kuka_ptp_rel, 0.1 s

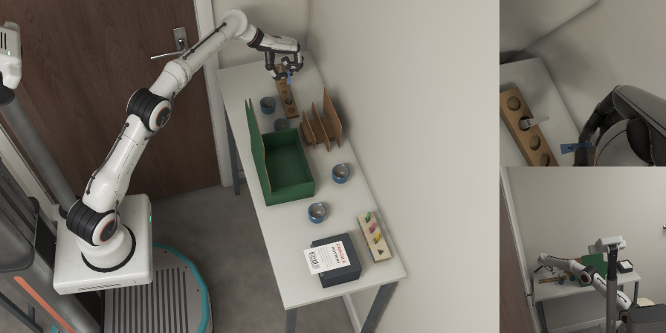R joints -49 52 44 -67 73 16, 709 498 89, 22 -41 -89, 94 33 8, 0, tips 25 52 154, 26 77 157, 9 63 97, -14 58 86, -31 57 78. Torso joints 432. Base. Camera 470 -794 1541, 3 55 -84, 99 -12 -4

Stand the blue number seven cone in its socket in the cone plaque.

PTP_REL {A1 1.88, A2 -2.25, A3 2.59, A4 2.28, A5 -2.02, A6 -2.95}
